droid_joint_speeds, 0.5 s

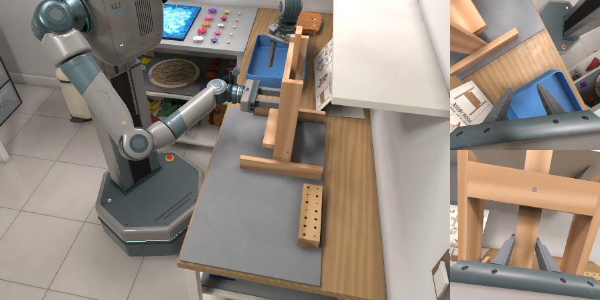R joints 42 3 -80 99 139 56 77, 624 242 1013, 86 52 1, 52 -86 0, 50. L joints 106 85 -123 123 -94 76 -43, 399 473 934, -6 -5 -100, -99 -15 7, 66. Torso joints 771. Base. Camera 1178 -664 1818, -49 51 -71, 73 68 -1

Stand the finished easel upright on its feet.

[0.00, 0.00, 0.00, 0.00, 0.00, 0.00, 0.00, 0.69, -0.04, -0.05, 0.00, 0.10, -0.13, -0.03, -0.01, 0.49, 0.000, 0.000, 0.000, 0.000]
